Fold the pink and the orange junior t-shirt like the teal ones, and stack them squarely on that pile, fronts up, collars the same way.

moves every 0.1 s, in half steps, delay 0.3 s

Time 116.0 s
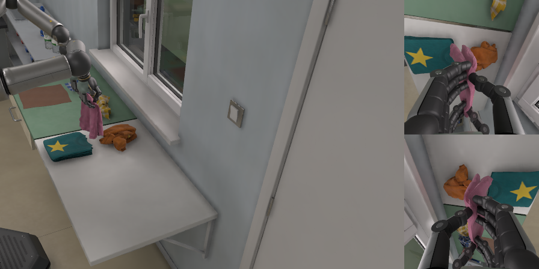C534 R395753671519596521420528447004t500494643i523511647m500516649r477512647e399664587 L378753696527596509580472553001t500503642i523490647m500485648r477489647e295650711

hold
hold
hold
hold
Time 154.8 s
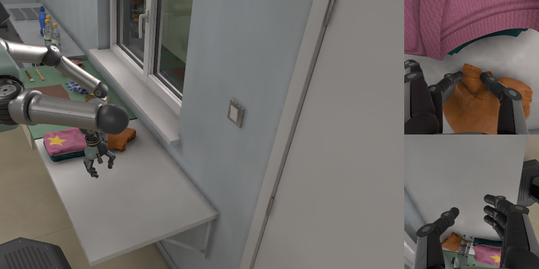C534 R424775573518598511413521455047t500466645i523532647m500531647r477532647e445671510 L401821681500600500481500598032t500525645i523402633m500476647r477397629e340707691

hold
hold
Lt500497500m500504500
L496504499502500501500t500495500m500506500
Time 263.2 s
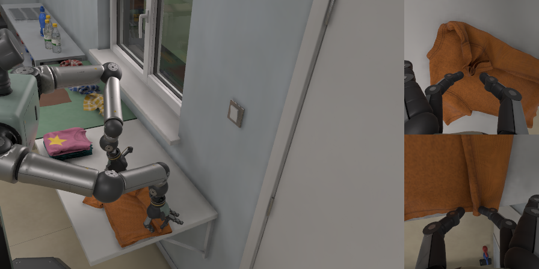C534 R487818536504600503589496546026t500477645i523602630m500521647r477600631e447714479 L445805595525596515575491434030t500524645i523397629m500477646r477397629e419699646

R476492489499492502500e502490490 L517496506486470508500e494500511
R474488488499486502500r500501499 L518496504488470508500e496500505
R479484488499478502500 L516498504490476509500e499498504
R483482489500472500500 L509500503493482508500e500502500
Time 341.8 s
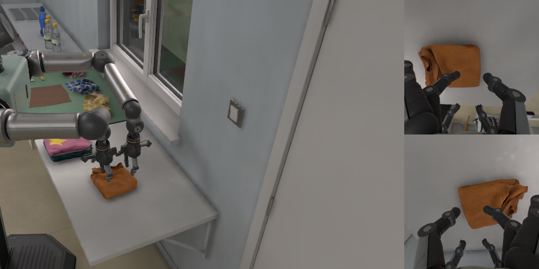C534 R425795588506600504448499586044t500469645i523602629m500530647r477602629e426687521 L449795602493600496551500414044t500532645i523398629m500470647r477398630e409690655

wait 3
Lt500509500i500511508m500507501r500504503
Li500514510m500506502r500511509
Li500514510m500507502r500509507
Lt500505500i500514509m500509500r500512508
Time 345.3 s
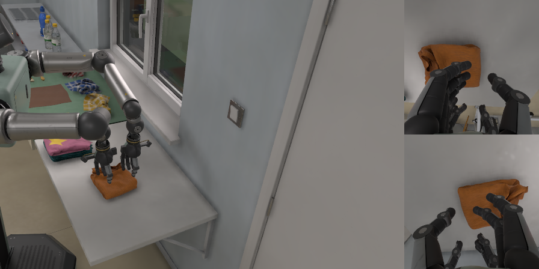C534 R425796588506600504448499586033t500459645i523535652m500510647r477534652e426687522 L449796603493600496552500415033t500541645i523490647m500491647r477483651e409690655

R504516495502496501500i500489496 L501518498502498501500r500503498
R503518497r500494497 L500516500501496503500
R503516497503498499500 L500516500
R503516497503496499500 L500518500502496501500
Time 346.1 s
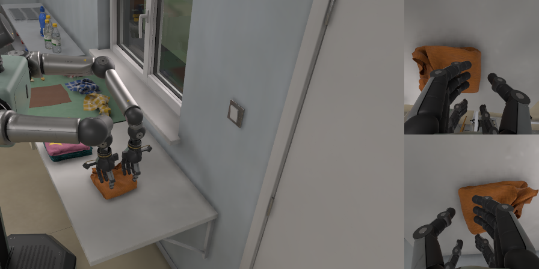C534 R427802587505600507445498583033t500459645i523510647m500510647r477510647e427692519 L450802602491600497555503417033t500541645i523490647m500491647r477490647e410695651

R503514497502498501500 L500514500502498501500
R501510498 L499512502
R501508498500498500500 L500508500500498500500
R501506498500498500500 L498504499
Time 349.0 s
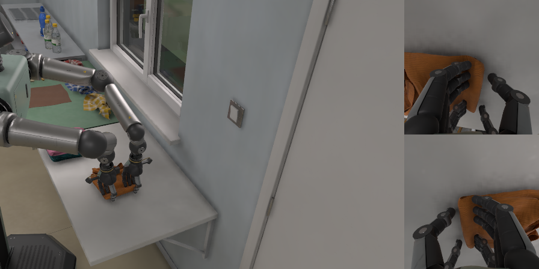C534 R428820586503599511441493581033t500459645i523510647m500510646r477510646e426703518 L451820602490599501559507419033t500541645i523491646m500491646r477490647e410707642

hold
hold
L496506500
R498504499
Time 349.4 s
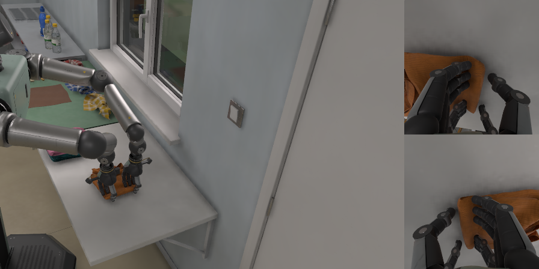C534 R428820586502599511441492581032t500459645i523509646m500509646r477509646e426704518 L451820602490599501559507419032t500541645i523491646m500491646r477490647e410707641

L498504499
hold
Rr500501501
L496504500
hold
R499504497
Lt500490500
Lt500485502
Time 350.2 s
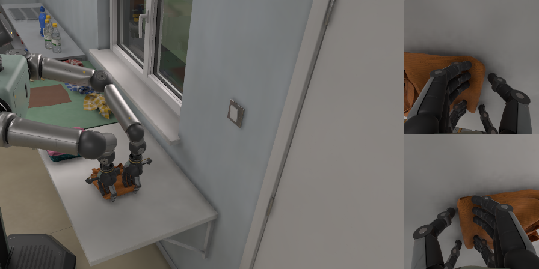C534 R428820586502599511441492581032t500459645i523509646m500509646r477509646e426704518 L451820602490599502559507419032t500541645i523491646m500491646r477490647e410708641

Lt500480499
Lt500481498
Lt500480496
Lt500481496
Lt500482496
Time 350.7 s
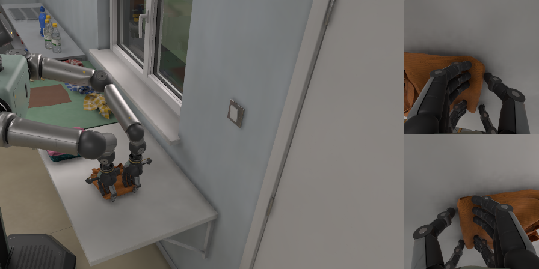C534 R428820586502599511441492581032t500459645i523509646m500509646r477509646e426704518 L451820602490599502559507419021t500530646i523491646m500491646r477490647e410707641

Lt500483495
hold
hold
Lt500490496
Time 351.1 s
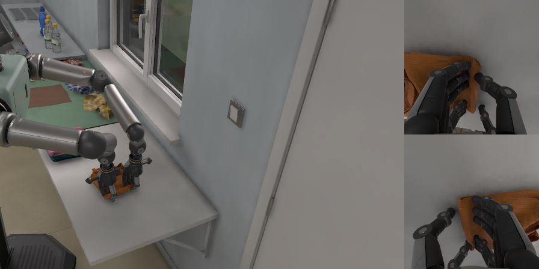C534 R428820586502599511441492581032t500459645i523509646m500509646r477509646e426704518 L451820602490599502559507419006t500513643i523490646m500489647r477490647e410707641

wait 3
Rt500512500
Rt500514502
Rt500519499
Rt500519498
Rt500520497
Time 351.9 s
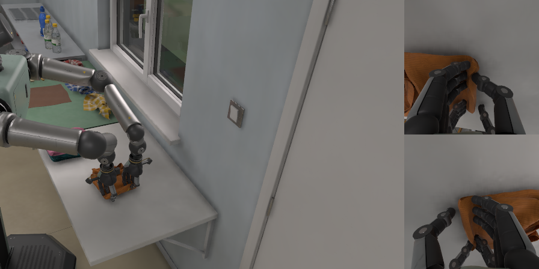C534 R428820586502599511441492581031t500460645i523509646m500509646r477509646e426704518 L451820602490599501559507419005t500508643i523489647m500486648r477488647e410707641

Rt500519497
Rt500518496
Rt500517495
hold
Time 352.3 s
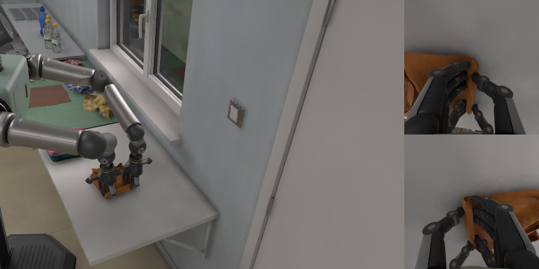C534 R428820586502599511441492581012t500480645i523509646m500509646r477509646e426704518 L451820602490599501559507419005t500508643i523489647m500486648r477488647e410707641

hold
hold
hold
hold
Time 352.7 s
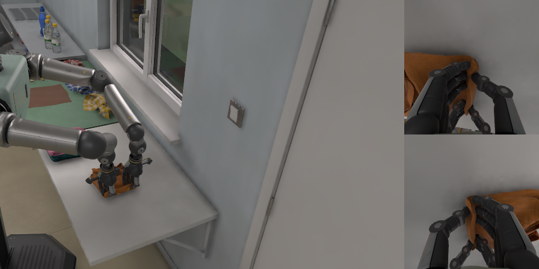C534 R428820586502599511441492581005t500490644i523511647m500513647r477511647e426704518 L451820602490599502559507419005t500508643i523489647m500486648r477488647e410707641

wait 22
R496500500 L495500502
R495492502 L494492504
R495482502 L493482506
R494472504498500499500 L493472508
R492464505 L492462510498500499500
R488458508498500499500 L490458511
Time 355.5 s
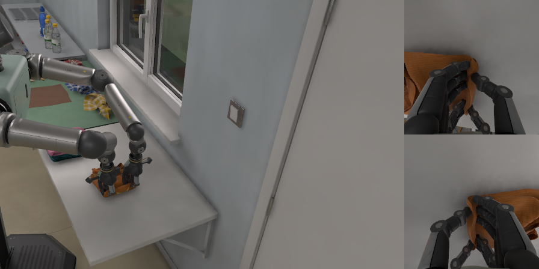C534 R428819586502599511441492581005t500492643i523511647m500515648r477512647e426703518 L451819602490599501559507419004t500507643i523489647m500485648r477488647e410707642

R490456511497500497500 L489456513496500499500
R488456515495500496500 L488456515496500499500
R487458517494500498500 L487456517494500498500
R485458518494500498500 L485458518495500496500
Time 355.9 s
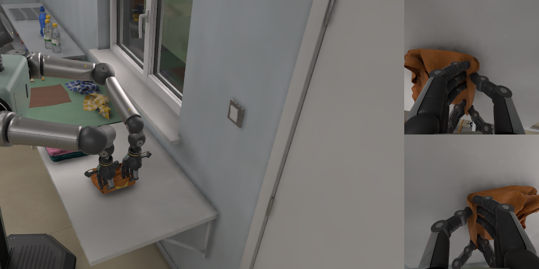C534 R427812587502599510441493581004t500493643i523511647m500515648r477512648e427699518 L450812604490600501559506419004t500506642i523489647m500485648r477488647e410702647

R487460517495500496500e497470531 L487460519495500496500
R485460518495500496500 L487460519497500497500
R485460518495500496500 L485458518496500499500
R485460518 L485458518494500498500
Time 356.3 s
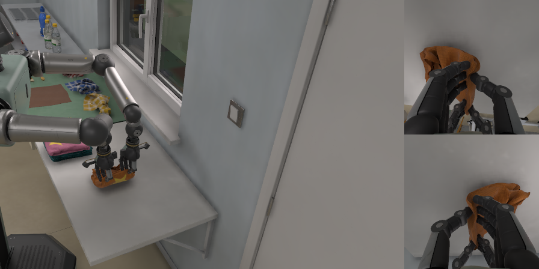C534 R425803590505600506441497581004t500493643i523511647m500515648r477512648e427693523 L448803607492600497559502419004t500506642i523489647m500485648r477488647e409695657

R484462520496500499500 L484462520
R483460522495500496500 L483462522497500497500
R483462522495500496500 L483462522495500496500
R482462521495500496500 L483462522494500498500
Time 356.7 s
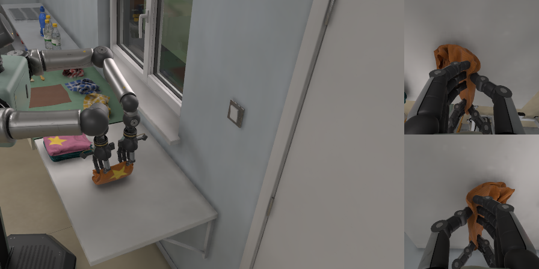C534 R422794595507600503441502581004t500493643i523511647m500515648r477512648e426687528 L444794612495600493559498419004t500506642i523489647m500485648r477488647e406690667

R484462520495500496500 L486460520496500499500
R487460519496500499500e486460531 L487460519497500497500
R490458516496500499500e482448532 L488458515497500497500
R491456512495500496500e481452527 L491456514497500497500
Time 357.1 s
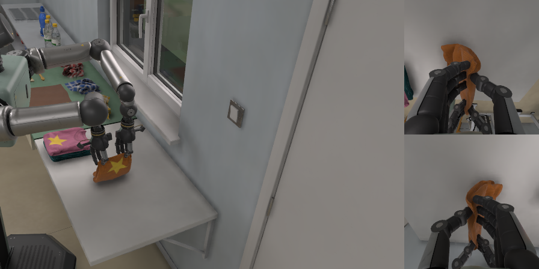C534 R419785600510599499441506581004t500493643i523511647m500515648r477512648e424682535 L441785617497599490559494419004t500506642i523489647m500485648r477488647e401685676

R493458508e479452522 L494456511496500499500
R495456509497500497500e476446519 L495456509496500499500
R496454505497500497500e477456515 L495454507497500497500
R494456504496500499500e484470509 L496456505497500497500
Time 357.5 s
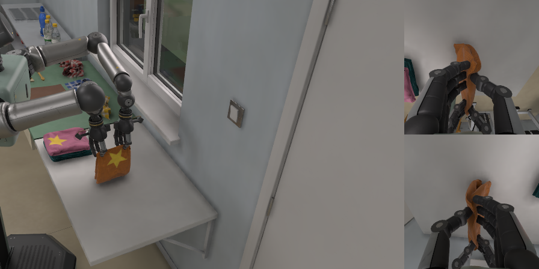C534 R417777603512599496441510580004t500493643i523511647m500515648r477512648e421672542 L440776620499599488558490419004t500506642i523489647m500485648r477488647e397681683

R497460503 L499460504
R499466502498500499500 L497466501498500499500
R498476499499500497500 L498474499498500499500
R496482499 L498482499
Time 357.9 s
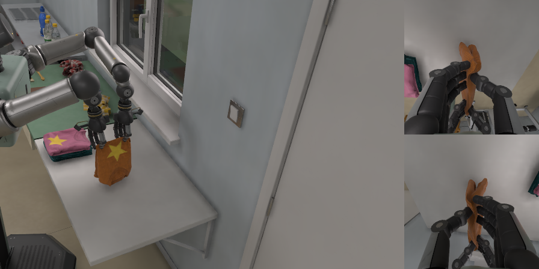C534 R416767605514599494441513580004t500493643i523511647m500515648r477512648e416663545 L439767622502599485558487420004t500506642i523489647m500485648r477488647e392676687

R497490497
R499496497 L499496497
hold
hold
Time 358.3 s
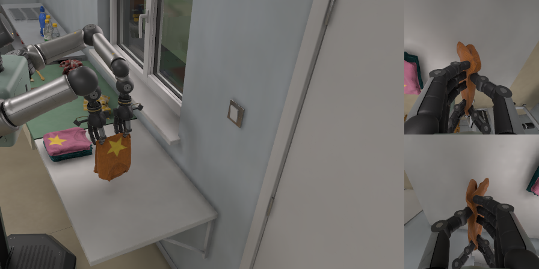C534 R416762606515599493442514580004t500493643i523511647m500515648r477512648e414659545 L439762623502599484558486420004t500506642i523489647m500485648r477488647e391674688

hold
hold
R497498497 L497498497
R498498495 L498498495
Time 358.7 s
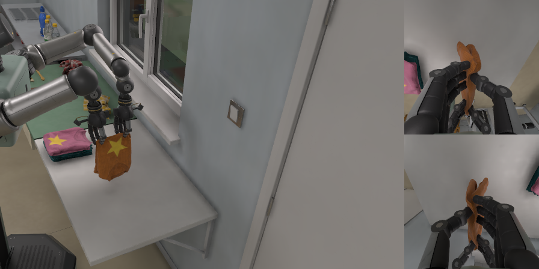C534 R416762606515599493442514580004t500493643i523511647m500515648r477512648e414659545 L439762623502599484558486420004t500506642i523489647m500485648r477488647e391674688

hold
hold
hold
hold
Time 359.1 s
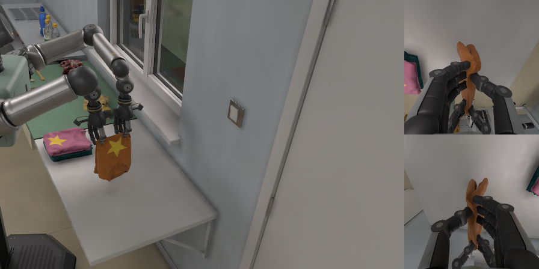C534 R416762605515599493442514580004t500493643i523511647m500515648r477512648e414659545 L439762622502599484558486420004t500506642i523489647m500485648r477488647e391674688

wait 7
R497494497e499496502 L499492497e501490498
R497480497e499482502 L499480497e501476498
R497464497e499468502 L496462499e501464498
R497450497e500458500 L496450499e500458500
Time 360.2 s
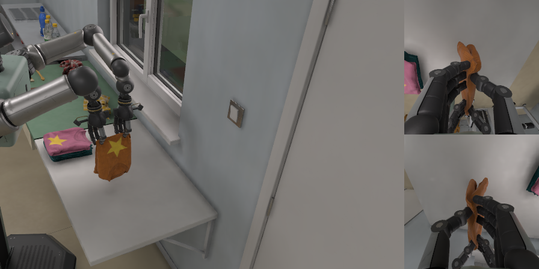C534 R416762605515599493442514580004t500493643i523511647m500515648r477512648e414659544 L439762622502599484558486420004t500506642i523489647m500485648r477488647e391674688

R497446497e500454500 L497446497e501456498
R499450497e500456500 L499452497e503456497
R499456497e501460503 L499456497e503458497
R499462497e503462503 L499462497e503462499
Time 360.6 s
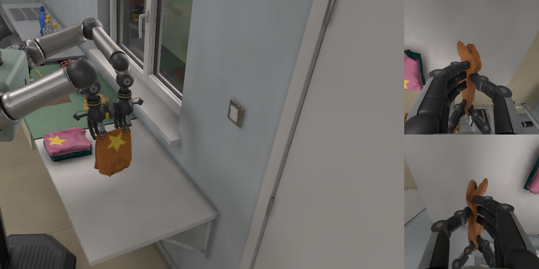C534 R416754605515599493442514580004t500493643i523511647m500515648r477512648e414652544 L439754622502599484558486420004t500506642i523489647m500485648r477488647e390667688

R499476497e502474505 L499476497e503472499
hold
hold
hold
